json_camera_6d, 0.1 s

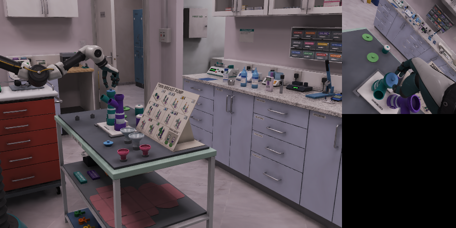R -350 -166 1979, -2 96 29, 72 -19 67, 30, tips 15 24 124, 24 69 126, 6 69 126, -10 41 64, -22 40 58. Base. Camera 613, 0 -97 -26
{"arm": {"position": [-0.350, -0.166, 1.979], "rotation": [-0.697, -0.217, 0.683, 0.717, -0.185, 0.673], "gripper": 0.030, "thumb": [0.015, 0.024, 0.124], "index": [0.024, 0.069, 0.126], "middle": [0.006, 0.069, 0.126], "ring": [-0.010, 0.041, 0.064], "little": [-0.022, 0.040, 0.058]}, "base": [0.000, 0.000, 0.000]}

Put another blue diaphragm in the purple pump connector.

{"arm": {"position": [-0.344, -0.165, 1.941], "rotation": [-0.610, -0.239, 0.755, 0.790, -0.108, 0.604], "gripper": 0.030, "thumb": [0.015, 0.025, 0.124], "index": [0.024, 0.069, 0.125], "middle": [0.006, 0.070, 0.126], "ring": [-0.010, 0.041, 0.066], "little": [-0.021, 0.040, 0.059]}, "base": [0.000, 0.000, 0.000]}
